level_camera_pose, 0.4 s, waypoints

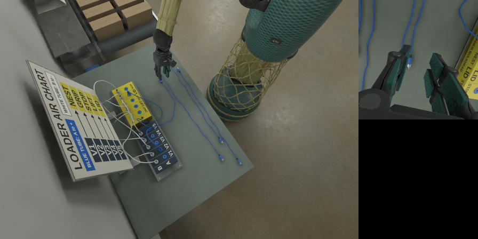R -59 864 583, -5 99 -15, -84 -12 -52, 34. Base. Camera 1809, 4 94 34, 100 -4 0
R485716396495599485416488448034 B500500500

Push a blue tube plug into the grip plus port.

R485728399499600500421499439034
